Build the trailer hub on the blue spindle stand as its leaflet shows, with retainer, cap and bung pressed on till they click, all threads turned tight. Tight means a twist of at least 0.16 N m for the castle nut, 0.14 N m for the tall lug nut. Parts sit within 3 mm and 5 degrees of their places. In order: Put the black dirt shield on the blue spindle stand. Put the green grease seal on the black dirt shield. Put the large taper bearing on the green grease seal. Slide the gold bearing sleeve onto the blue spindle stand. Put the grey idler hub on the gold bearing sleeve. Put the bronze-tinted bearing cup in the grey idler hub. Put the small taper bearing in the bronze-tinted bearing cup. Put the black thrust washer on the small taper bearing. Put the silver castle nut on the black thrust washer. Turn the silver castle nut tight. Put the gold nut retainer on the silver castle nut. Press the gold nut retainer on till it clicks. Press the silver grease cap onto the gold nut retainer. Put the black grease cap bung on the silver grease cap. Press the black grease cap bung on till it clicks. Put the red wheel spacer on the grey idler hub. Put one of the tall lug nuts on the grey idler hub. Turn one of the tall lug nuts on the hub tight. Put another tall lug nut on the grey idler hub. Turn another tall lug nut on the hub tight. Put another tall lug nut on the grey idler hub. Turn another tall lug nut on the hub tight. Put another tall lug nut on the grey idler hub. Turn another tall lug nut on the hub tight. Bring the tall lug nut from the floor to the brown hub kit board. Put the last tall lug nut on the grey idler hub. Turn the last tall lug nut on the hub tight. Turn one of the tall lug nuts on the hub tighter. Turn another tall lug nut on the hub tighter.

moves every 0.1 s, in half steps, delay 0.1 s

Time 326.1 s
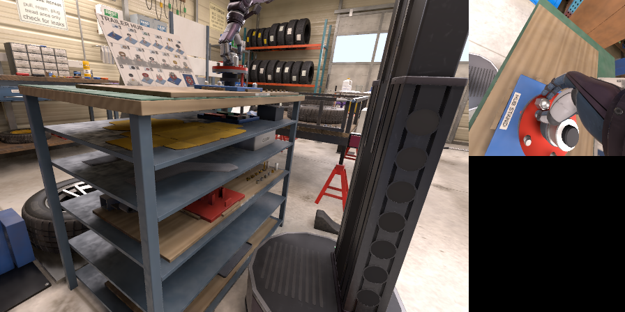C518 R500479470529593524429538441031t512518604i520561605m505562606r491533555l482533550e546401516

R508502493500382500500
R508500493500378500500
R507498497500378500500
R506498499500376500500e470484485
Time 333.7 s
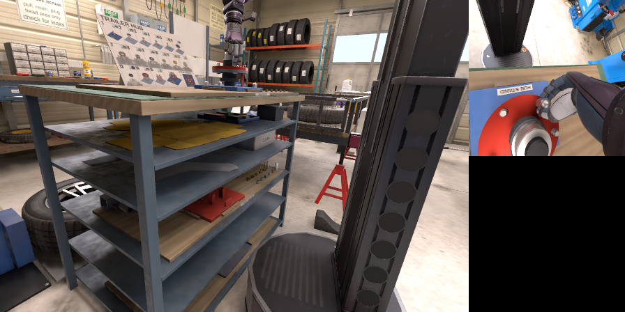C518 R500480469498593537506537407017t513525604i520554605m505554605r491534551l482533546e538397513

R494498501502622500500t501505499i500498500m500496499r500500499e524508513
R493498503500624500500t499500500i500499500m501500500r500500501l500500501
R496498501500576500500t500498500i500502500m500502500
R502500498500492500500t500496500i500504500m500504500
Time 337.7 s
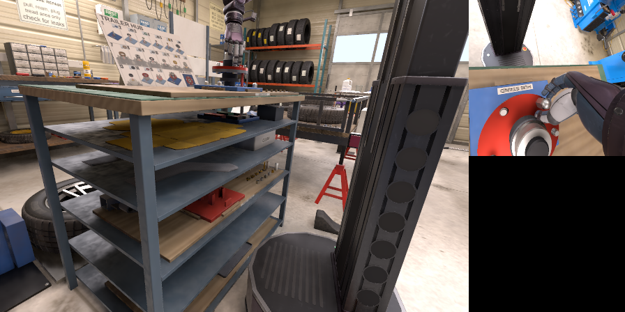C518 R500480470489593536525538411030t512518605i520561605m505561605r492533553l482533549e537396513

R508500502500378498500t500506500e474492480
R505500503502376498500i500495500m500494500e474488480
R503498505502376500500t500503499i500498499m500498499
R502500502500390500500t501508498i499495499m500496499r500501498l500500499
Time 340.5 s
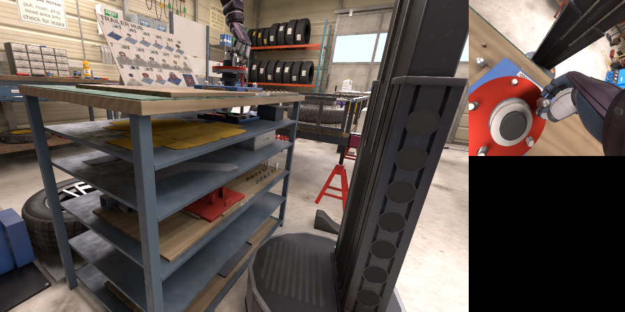C518 R501480470467593518581538456021t513523605i520557606m505556606r492533555l482532550e532393509

R500500500500466500500t501514496i499493498m500493497r500500498l500500498
R499500494500550500500t501516495i499492498m500492497r500500497e507504506
R500500492500608500500m500492497l501500498
R498500491500622500500t501515495m500491497r500500498l501500498
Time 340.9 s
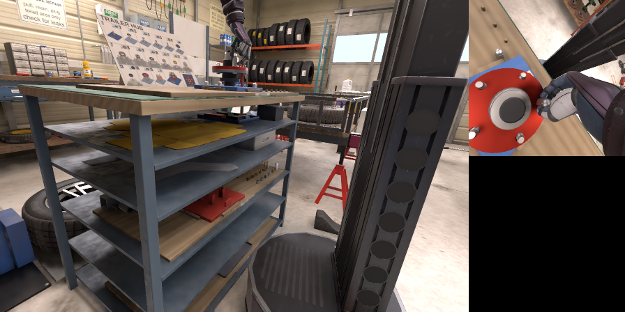C518 R501480470465593515586538464015t513526604i520553605m505555605r492533553l482533548e531393508

R496500491500624502500r500500498e524506520
R493500492500624502500r500500498l500500498e522502519
R493500494500624502500r500500498l500500498
R493500496500624500500
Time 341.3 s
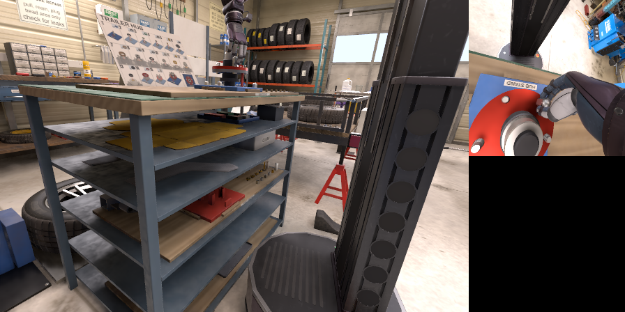C518 R501480470486593535533538414015t514526604i520553605m505555605r492533551l483533546e535394511

R492498498500624500500t500514496i499496499r500501498l500501498
R492500498500624500500t500510497i499497499m500494498l500501499
R492500500502622502500t500503499i500499499m500498499r500500501l500500501
R491500502500616502500t500499500i500501500m500501500
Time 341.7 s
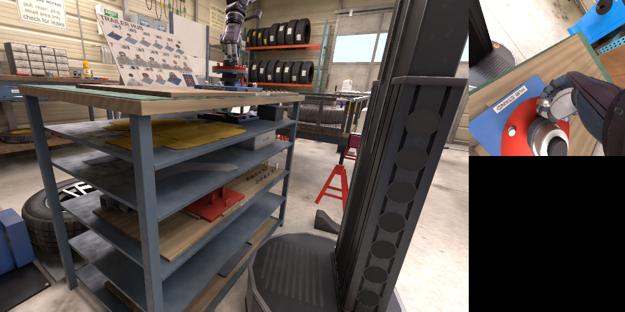C518 R500480470519593532453538420016t514526604i520553605m506555605r492534549l482533544e541397515

R494498501500578500500t500497500i500503500m500503500
R498500500500538500500t500496500i500505500m500506500
R498500498t499494500i499506500r500500502l500500501
Rt499494500r500500503l500500503
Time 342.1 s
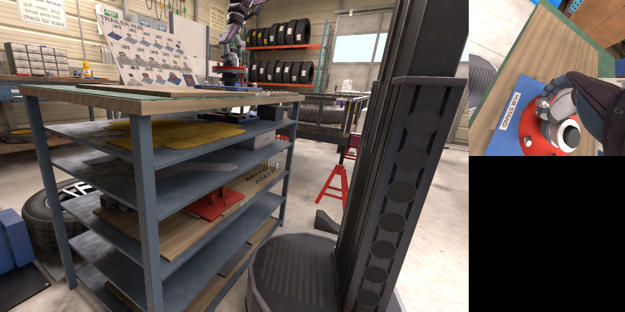C518 R500480470529593524428537442024t514522604i520557605m506559605r492533550l482533545e544399516

Rt499497500
R505500497500474500500r499501503l500500503e490488498
R507500495500432498500r500500502
R508500493500396498500r500500502
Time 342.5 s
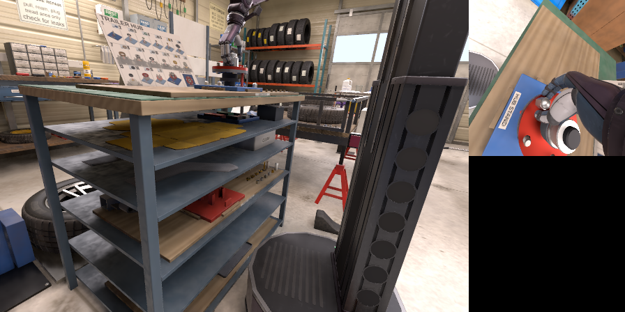C518 R500480470526593526434537435031t513518604i520561605m506561605r492534554l482533549e543399516

R508500493500380498500r500500501
R507500495500376500500
R507498497500376500500
R509498498500378500500
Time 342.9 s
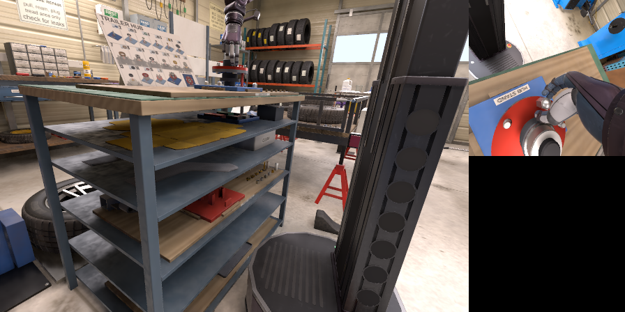C518 R500480470501593538498538407031t513518604i520561605m506561605r492534555l482533550e538395514

R506498499500378500500e472492480
R506500501500376500500t500504500i500496500m500496500
R505500503500376498500
R505500503500376498500t500504500i500496500m500496500e479492483
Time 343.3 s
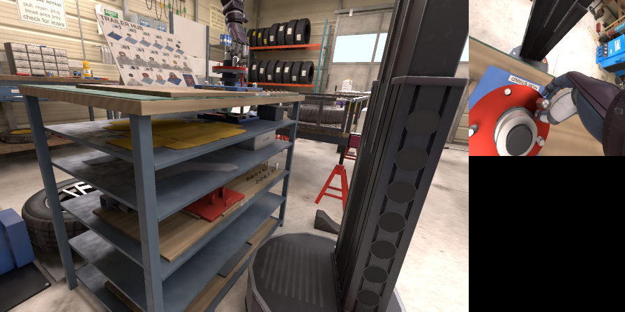C518 R501480470473593527565538434027t513519604i520559605m506559605r492534555l482533550e533394510

R503498505500378500500t500504500i500496500m500496500
R502498502500424500500
R501500496500510500500i500499500m500499500e500500500
R500500492502584500500t500508498i500497499m499496499r500500498l500500499e510504508
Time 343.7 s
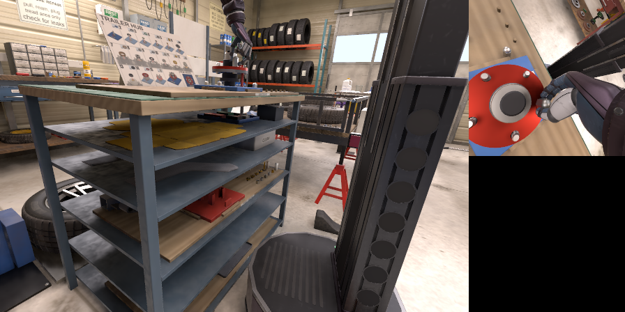C518 R501480470463593506592537485019t513523604i520555605m506555605r492534555l482533550e530392508

R498500491502618500500t501514496i499494499m499494498l501500498e517508514
R496500491500624500500t502515495i499493498m499493497r500500497e521508517
R495498493500624502500t501510497i499496499m500495498l501500498
R495498495500622502500r500500498l500500498
